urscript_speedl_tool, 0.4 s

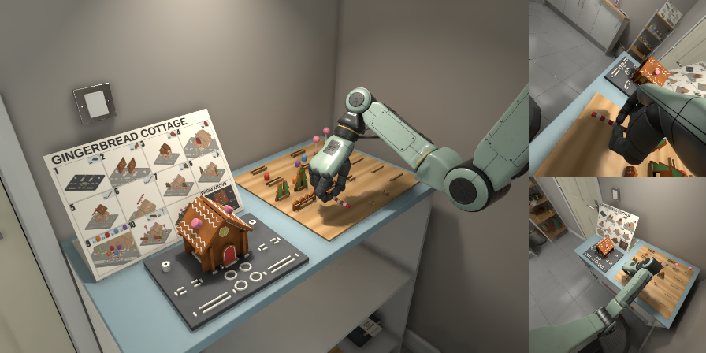R 156 579 873, 0 100 0, -78 0 -63, 0, tips 22 44 128, 25 67 130, 8 53 78, -13 50 69. Camera 631, -2 50 87, 100 4 0

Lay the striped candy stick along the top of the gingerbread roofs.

speedl(in_tool([-0.041, 0.196, -0.084, -0.01, -0.01, 0.10]), a=5)
rq_move(255)
set_thumb([0.000, 0.000, 0.000])
set_index([0.000, 0.000, 0.000])
set_middle([0.000, 0.000, 0.000])
set_ring([0.000, 0.000, 0.000])
